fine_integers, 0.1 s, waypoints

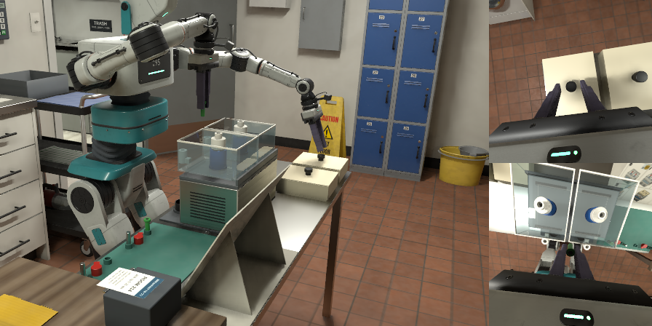R 339 -26 356, -1 -1 -100, -1 -100 1, 19. L 635 481 118, 34 -1 -94, -2 -100 0, 50. Base. Camera 1041 -1440 687, -34 88 -32, 93 37 3
33850,-2579,35582,31338,-207,-213,1932,63495,48061,11846,30910,-310,5488,4986,0,0,0

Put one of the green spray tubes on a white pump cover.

38307,2148,36783,31419,-234,-12,2,63485,48043,11901,30901,-337,5502,4986,-40,0,-1
